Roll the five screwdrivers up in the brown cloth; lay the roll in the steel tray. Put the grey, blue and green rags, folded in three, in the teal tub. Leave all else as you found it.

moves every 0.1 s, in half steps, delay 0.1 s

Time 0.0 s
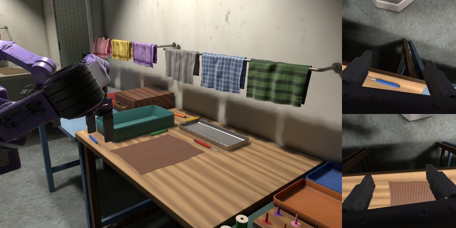C519 R442594472500600500431500572094e453535389 L379603530500600500431500572094e308532571

hold
L501500501
L510500504501500496500
L526502511504498490500
L547502518508498480500
L567502526510498470500
L588498533511498463500
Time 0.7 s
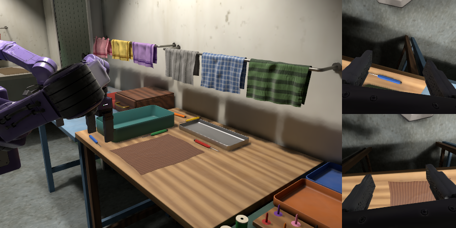C519 R442594472500600500431500572094e453535389 L383604532505600502430502572094e309532571

L605492539512500456500e514498500
L622484542515502448500e520496497
L633474539514506441500e521498498
L642464533514510435500e523504500
L644452522511516432500e525504500
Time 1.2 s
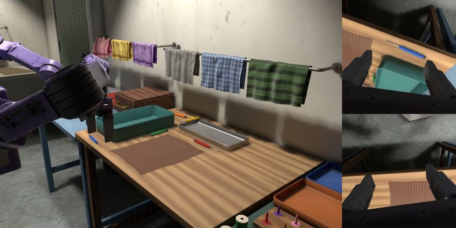C519 R442594472500600500431500572094e453535389 L410601540544589512436521574094e314532571

L641444507509524431500e528506500
L633436491508534432500e531506500
L620436469508544435500e531508500
L601442448507554442500e533510498
L576456429507562450500e533512498
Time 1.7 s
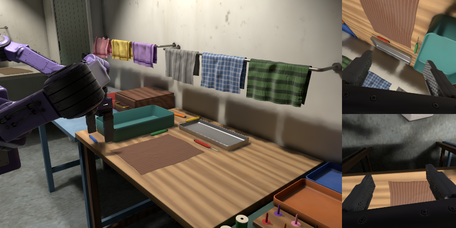C519 R442594472500600500431500572094e453535389 L440588539583556501472541587094e322533571

L549472413507572462500e533512498
L518492405511578474500
L491512407515582487500e527512498
L464532417521582498500e524512498
L444548437530580510500e518508498
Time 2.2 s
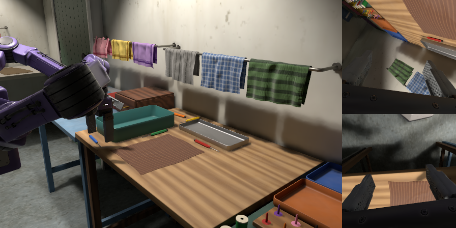C519 R442594472500600500431500572094e453535389 L448584522584538460526536589094e328534570

L428562462538576518500e514504497
L419570494545568525500e511502497
L417574525553560529500e508500497
L420572553558552532500e507496496
L424566577561542535500e504496496
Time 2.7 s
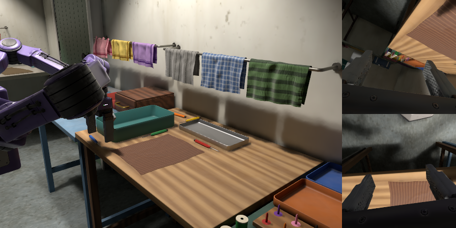C519 R442594472500600500431500572094e453535389 L433597515547562437569519570094e330536569

L430556597562534533500e504494496
L440542609562524531500e503494497
L450530614561518529500e503494497
L458518611557512525500e504496496
L465510601551508522500e504496496
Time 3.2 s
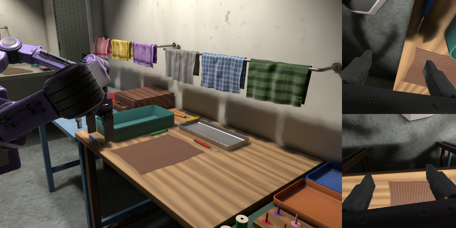C519 R442594472500600500431500572094e453535389 L418609536515593466582508557094e331535569

L472502591544506518500e503496497
L479496575537504514500e503496497
L485494555527502510500e501498499
L492494534517500506500
L496496516
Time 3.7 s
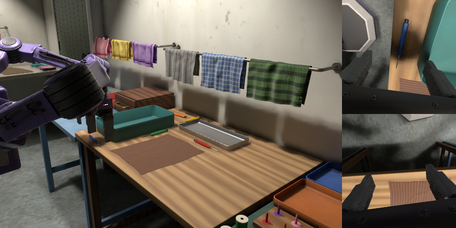C519 R442594472500600500431500572094e453535389 L412610555501600496584501555094e331535569

hold
L499500501
hold
hold
L500516500500500500469
L499534501500500500460
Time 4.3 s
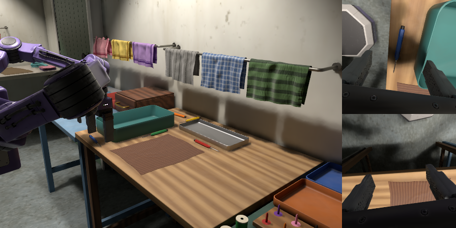C519 R442594472500600500431500572094e453535389 L412610557500600500583500555091e331534569

L500550503500500500460
L501556501500500500480
L501568501e514532508
L500576500e516538510
L500576500e514538508
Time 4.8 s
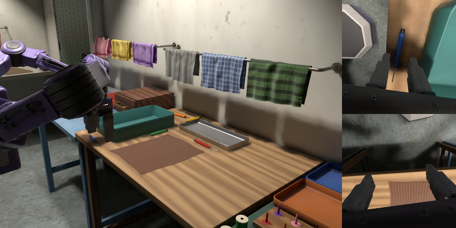C519 R442594472500600500431500572094e453535389 L412622557500600500583500555034e334539570

L500568500e514532506
L500550500e510526504
L499534499500500500497
L500518500
hold
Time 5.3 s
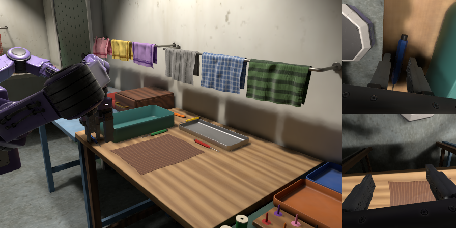C519 R442594472500600500431500572094e453535389 L412635557500600500583500555031e337546571

hold
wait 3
L499502501500500500497
hold
L500502500500500500497
hold
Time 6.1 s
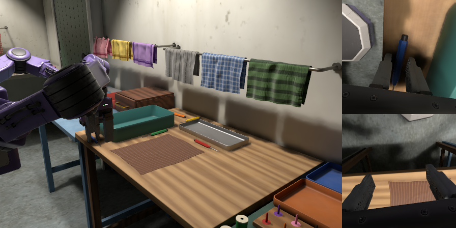C519 R442594472500600500431500572094e453535389 L412635557500600500584500555028e336546571

L500502500500500500497
hold
L500502500500500500497
hold
L500502500500500500497
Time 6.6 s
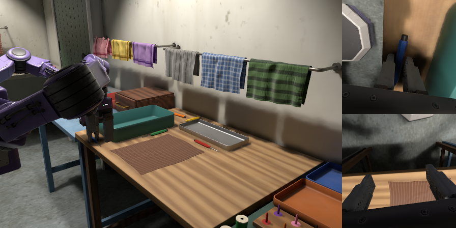C519 R442594472500600500431500572094e453535389 L412635557500600500584500555020e337546571

hold
L500502500500500500497
hold
L499502501500500500497
hold
L499502501500500500497
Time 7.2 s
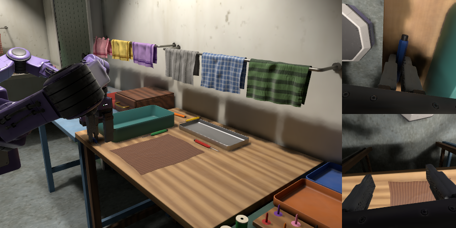C519 R442594472500600500431500572094e453535389 L412635557500600500584500555014e337546571

L501502501500500500497
L501502501500500500497
L501502501500500500497
L501502501500498500497
L499502501500498500497
L499502501500500500497
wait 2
R504502507500486500495 L501472499500498500500
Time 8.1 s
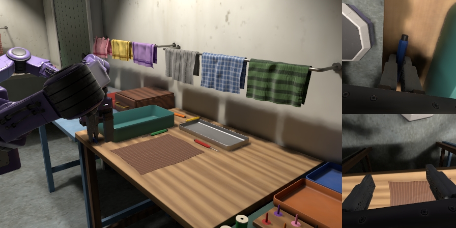C519 R442594472500600500431500572094e453535389 L412635557500600500583500555013e337546571

R509506514500470500490 L500442494
R510510518500460500500 L503420489500496500500
R510510518500458500495 L501422482e490462490
R510510518500460500500 L501434476500496500500e493468490
R513510518500460500495 L501446470500494500500e497472489
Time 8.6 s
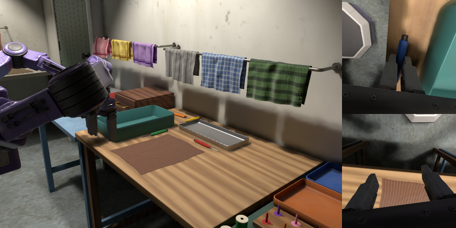C519 R444596475500600500417500556079e454535392 L412623555500600500582500557013e335539569

R513510518500458500500 L500456458500490500500e501470484
R513508518500458500495 L498460442499488501500e507468482
R511510520500458500500 L497466421500486500500e513464476
R511508520501460499495 L495470405500486500500e518462470
R511510520501460499500 L492480388500486500500e525462463
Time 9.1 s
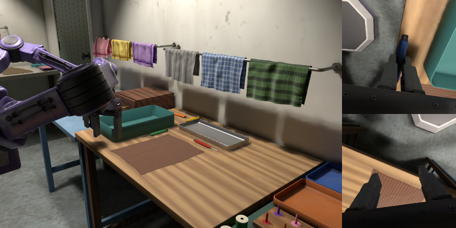C519 R447598479500600499404500527069e457536396 L412613544500600500578500563013e335532566

R511508517501460499495 L489486386499488501500e528464460
R511510517500458500500 L492492417499492501500e522476472
R513510518500458500495 L495496459
R513510521500458500500
R510510521500460500495
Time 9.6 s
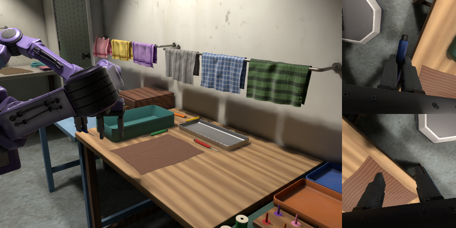C519 R449600483500600500400500495054e459538400 L410610524500600500573500569013e340525559

R511508520500460500500
R511510517500460500495e510516515
R513510518500458500500
R511510520500458500495
R511508520500458500500
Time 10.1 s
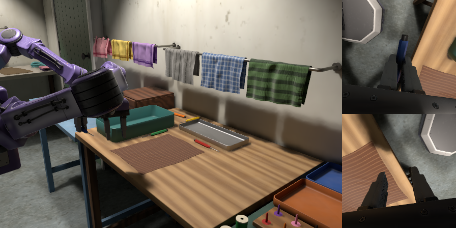C519 R452602487500600499407500463044e460540404 L410610524500600500573500569013e340526559

R511508520501460499495
R513510518503460500500
R511508517501462501500
R506508511500472500500
R503502506
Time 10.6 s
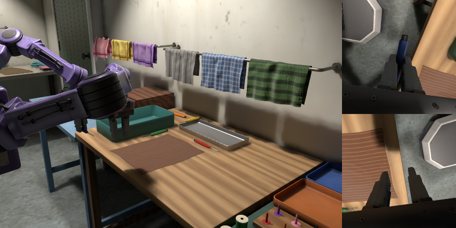C519 R455604492500600500423500436034e462543408 L410610524500600500573500569013e340526559

hold
hold
hold
hold
B503500493
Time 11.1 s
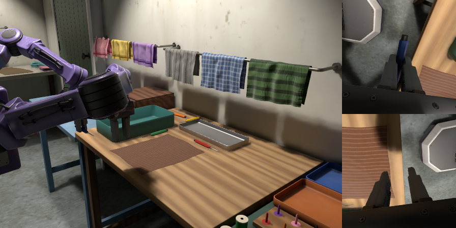C519 R455605492500600500428500431034e462543409 L410610524500600500573500569013e340526559

B509500482
B515500468
L506502500 B521499456
R504502499 B526499445
L503500497 B530498438
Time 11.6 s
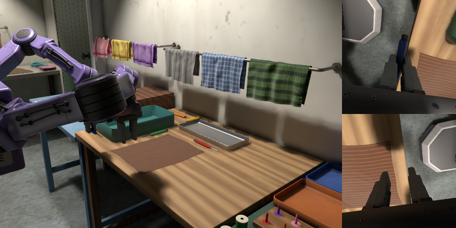C519 R464605485500600500421500439034e462543403 L423610521500600500579500561013e353526562

B533498431
R501500499 B535498426
L501500499 B536497424
B537497422
B536497425
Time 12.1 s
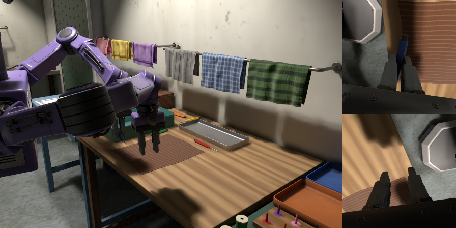C519 R484605460500600500407500463034e460543382 L454610506500600500593500537013e396526565

R499500499 B534498431
B531498437
B527498445
B521499454
B516499467
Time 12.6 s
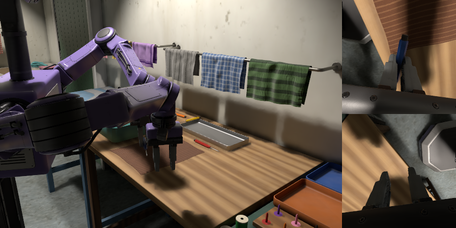C519 R496605435500600500401500486034e453543364 L478610487500600500599500514013e437526557

R497498503 B510499479
L497498503 B505499491
R499498504 L499498504 B505499506
B510500520
B518500535
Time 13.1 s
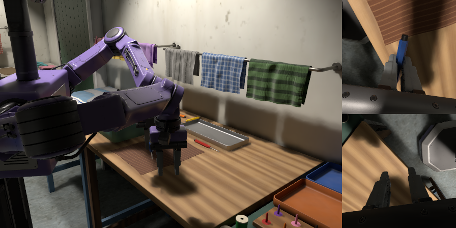C519 R498605431500600500401500490034e452543360 L482609483500600500599500510013e448526554

R507504504 L504504504 B526501548
R506504506 B533501560
R503502506 L501502504 B538502569
B540502575
R500498503 B542503579
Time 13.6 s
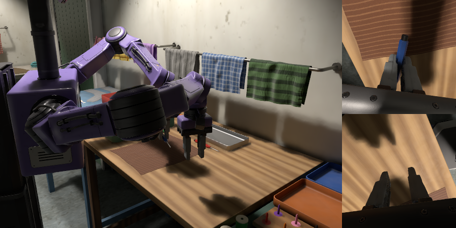C519 R522605463500600500405500468034e494543384 L495610510500600500595500532013e445525571

B542503579
L500500503500498500500 B540503575
R499500501 B537503568
L497498500 B532502559
B526502547
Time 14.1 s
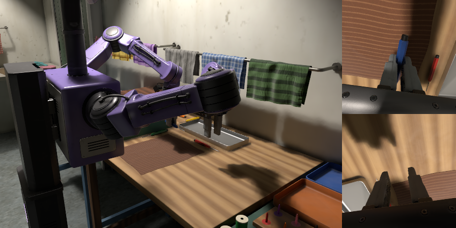C519 R539605504500600500417500445034e532542421 L500610543500600500583501556013e436525589

B519501535
R497498494 L499498496 B511501520
L500498494501502499500
R499498493
hold
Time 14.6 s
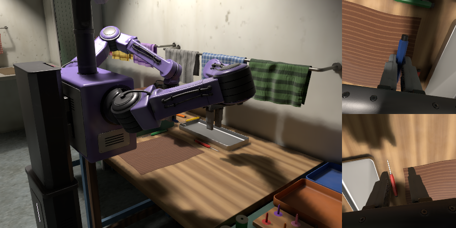C519 R541605516500600500421500439034e540543432 L500610552500600500579500561013e433525593

hold
hold
hold
hold
hold
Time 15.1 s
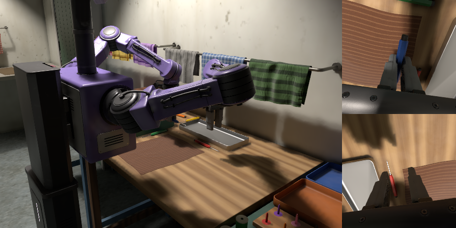C519 R541605515500600500421500439034e540543431 L500610551500600500579500561013e433525593

L490524473 B500500500
L478550448
L471564432
L474562435
L477556446e534516483
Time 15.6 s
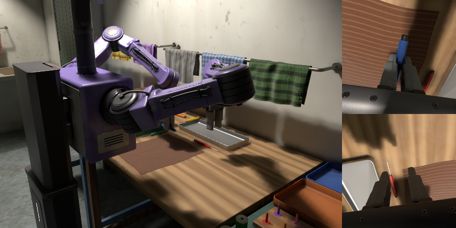C519 R541605515500600500421500439034e540543431 L497618543500600501579499561013e437526590

L481552459
L487544476
L491540486
L496534493
L497530494
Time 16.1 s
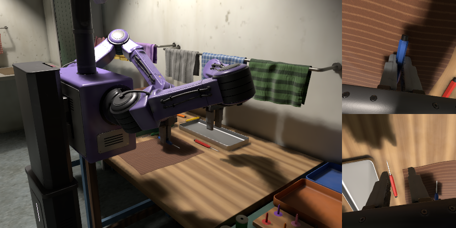C519 R541605515500600500421500439034e540542431 L493629536500600500579500561013e444529587

L499526499
L499522499
hold
hold
L500500500
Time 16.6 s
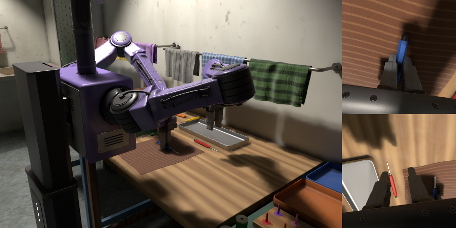C519 R541605515500600500421500439034e540543431 L493634535500600500579500561013e446531586

hold
hold
L500500500500500500510
L500500500500500500508
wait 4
L500492500
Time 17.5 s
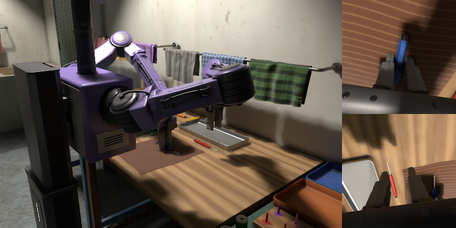C519 R541605515500600500421500439034e540543431 L493634535500600500579500561021e446531586

L500480500
L500468500500500500503
L500462500e484488507
L500460500
L500462500
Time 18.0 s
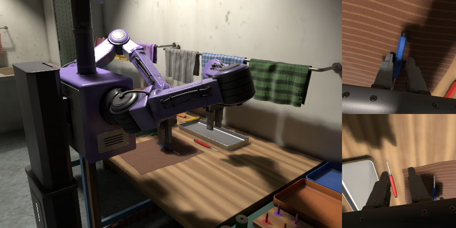C519 R541605515500600500421500439034e540543431 L493628535500600500579500561024e444529586

L500468500
hold
hold
hold
hold
R493510521 L496490513500488500500
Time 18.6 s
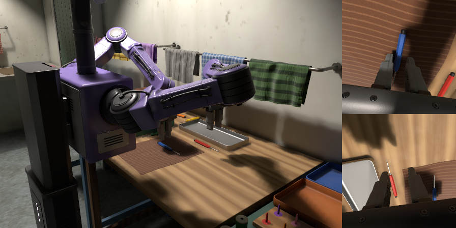C519 R541605515500600500421500439034e540543431 L493623535500600500579500561024e442527587

R488520544 L493480524500474500500
R482528558 L490472533500464500500
R482528561 L490474535500462500500
R483530557 L490474535500462500500
R486530551501500499497e505510555 L493476533500462500503e468482510
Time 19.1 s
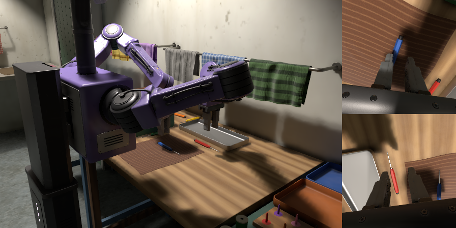C519 R539609524500600499421500439034e541542441 L492619540500600500567500575024e437522588

R486530548e505514549 L493478533500460500500
R486528545 L492480534500460500500
R488528541 L492484534500462500500
R489530534 L492488534500462500500
R490530530 L493492533500462500500
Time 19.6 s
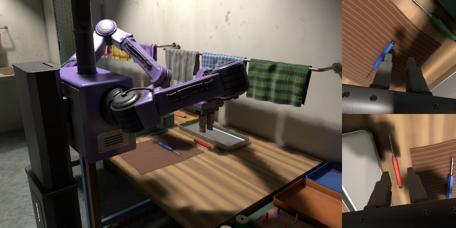C519 R536616535501600500421500439031e542544453 L490615548501600500541500591027e430518589

R493530524 L495494531501462501500
R494530520 L495496531501462501500e484490499
R494530514 L495498531501462501500e487492499
R496530507 L495500534503462500500e487492496
R497530506 L496500533504462501500e490488493
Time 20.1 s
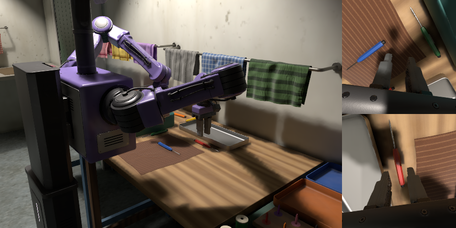C519 R534623540501600500421500439031e542547459 L489613555500600501512499599027e426515589

R497530503 L495500531504462501500
R497530503 L495500531504462501500
R497530503 L496502533503462500500
R497530503 L496502533503462500500
R497530503e503522506 L497502531503462500500
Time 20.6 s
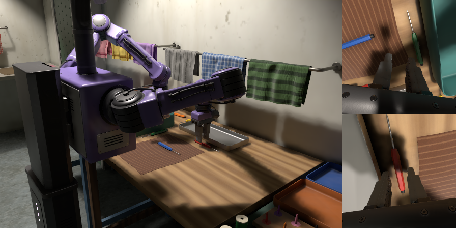C519 R534630541501600500421501439031e542550461 L488614562499600503482497598027e424512587

R499528501 L497502531504462501500
R500520500 L497502531504462501500
L496502530504462501500
L496504530503462500500e500494494
L497504531503464500500e500496497
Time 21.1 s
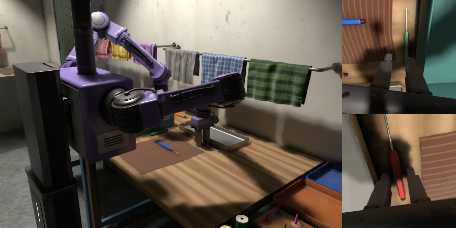C519 R533635541501600500421501439031e542553462 L487614570497600505451494587027e423510584

L499502521501476501500
L500500511501488501500
hold
L500500500
hold
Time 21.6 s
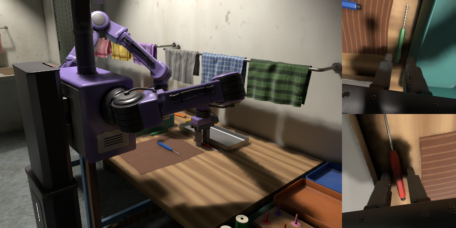C519 R533635541501600500421500439031e542553462 L487615573495600506440493579027e423510584

R500502500500500500497
hold
R501502501500502500497
hold
R501502501500500500497
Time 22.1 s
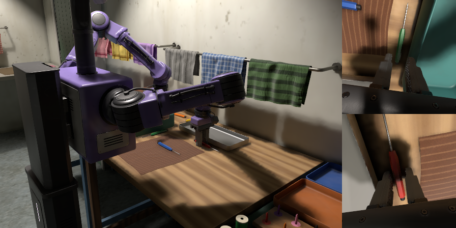C519 R533635541500600500420500439026e542553462 L487615573496600506440493579027e423510584

hold
R501502501500500500497
hold
R500502500500500500497
hold
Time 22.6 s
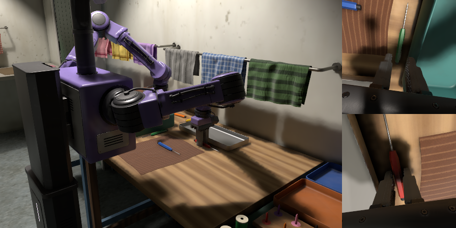C519 R533635541500600500421500439017e542553462 L487615573495600506440493579027e423510584

R500502500500500500497
hold
R500500500500500500497
hold
R500500500500500500497
R500500500500500500497
R500500500500500500497
R500500500500500500497
R500500500500500500497
R500500500500500500497
R500496500500500500497
R497474500500500500497
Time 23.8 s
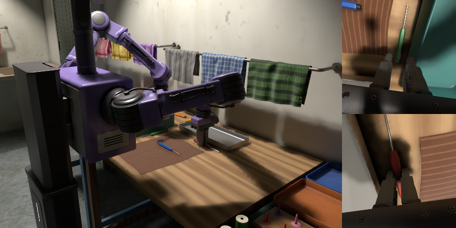C519 R533635541500600500421500439013e542553462 L487615573495600506440493579027e423510584

R494450497
R487442496
R479450493
R460464483e497478486
R439472471e498482482
